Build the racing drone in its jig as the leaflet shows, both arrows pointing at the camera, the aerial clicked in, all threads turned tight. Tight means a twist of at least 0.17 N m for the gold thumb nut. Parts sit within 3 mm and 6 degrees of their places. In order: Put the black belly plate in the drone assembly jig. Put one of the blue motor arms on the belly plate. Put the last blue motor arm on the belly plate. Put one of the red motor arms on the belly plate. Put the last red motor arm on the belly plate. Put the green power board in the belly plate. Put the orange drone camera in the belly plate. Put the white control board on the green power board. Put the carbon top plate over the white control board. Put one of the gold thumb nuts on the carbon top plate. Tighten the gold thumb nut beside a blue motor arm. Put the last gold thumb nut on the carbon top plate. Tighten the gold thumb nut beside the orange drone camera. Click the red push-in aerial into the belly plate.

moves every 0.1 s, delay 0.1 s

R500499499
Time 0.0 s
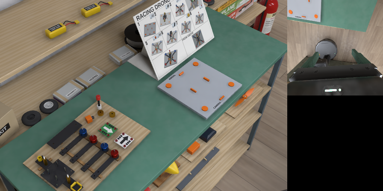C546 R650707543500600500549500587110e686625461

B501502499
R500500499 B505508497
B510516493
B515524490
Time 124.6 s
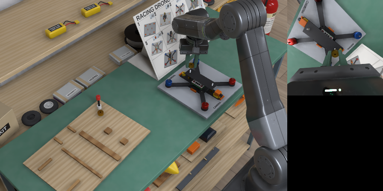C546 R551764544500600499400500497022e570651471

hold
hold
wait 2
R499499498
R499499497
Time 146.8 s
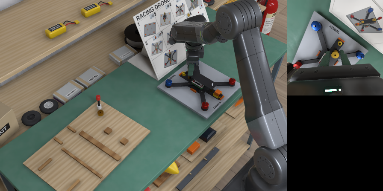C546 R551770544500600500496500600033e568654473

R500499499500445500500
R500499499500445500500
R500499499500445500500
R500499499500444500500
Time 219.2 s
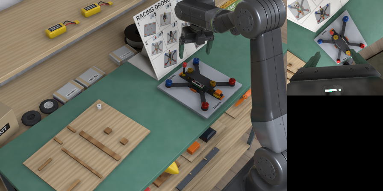C546 R551739534500600501597500524108e576638455

R500500499500500500500
R501499499
hold
hold
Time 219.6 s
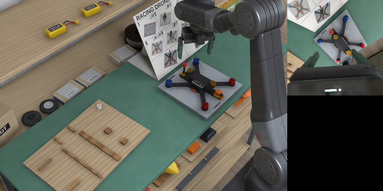C546 R551740534500600501597499524110e576638455

hold
hold
hold
hold
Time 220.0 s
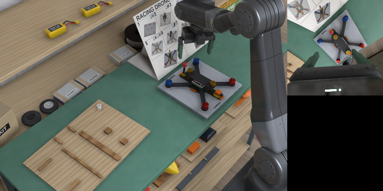C546 R551740534500600501597499524110e576639455

hold
hold
hold
hold
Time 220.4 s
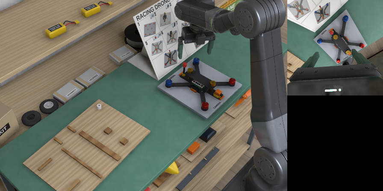C546 R551740534500600501597499524110e576639455

done
